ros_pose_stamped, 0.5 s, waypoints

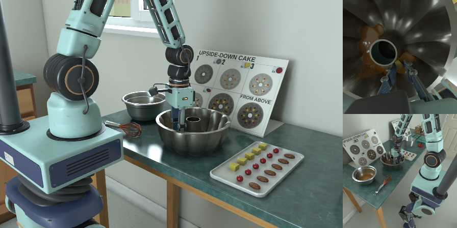R 359 -73 37, 0 0 -100, -45 -89 0, 28. Base. Camera -386 -697 473, 71 62 -34, 66 -75 0
pose: {position: {x: 0.3595, y: -0.0728, z: 0.0369}, orientation: {x: 0.973, y: -0.229, z: -0.002, w: 0.001}}
gripper: {position: 0.0285}
base: {forward: 0.0000, left: 0.0000, turn_left: 0.000}

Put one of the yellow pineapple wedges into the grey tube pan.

pose: {position: {x: 0.3593, y: -0.0729, z: 0.0683}, orientation: {x: 0.972, y: -0.233, z: 0.001, w: 0.001}}
gripper: {position: 0.0325}
base: {forward: 0.0001, left: -0.0002, turn_left: 0.000}
